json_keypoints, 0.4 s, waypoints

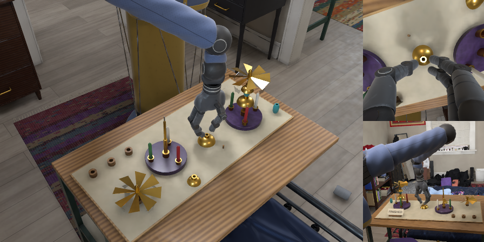R 753 -61 867, 1 -5 -100, 6 -100 5, 24, tips 0 -24 176, 15 23 178, -15 22 178. Base. Camera 1609 -455 1800, -68 24 -69, 33 95 0
{"arm": {"points": [751.4, -54.9, 987.0, 751.8, -39.5, 866.0, 754.4, -82.9, 868.3], "thumb": [0.0, -23.7, 176.4], "index": [15.2, 22.7, 177.9], "middle": [-15.2, 22.1, 178.1]}, "base": [0.0, 0.0, 0.000]}

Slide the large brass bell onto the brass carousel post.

{"arm": {"points": [751.5, -54.6, 970.2, 752.4, -44.4, 849.5, 754.4, -77.4, 851.3], "thumb": [0.0, -18.9, 175.8], "index": [15.2, 18.8, 176.7], "middle": [-15.2, 17.7, 176.8]}}
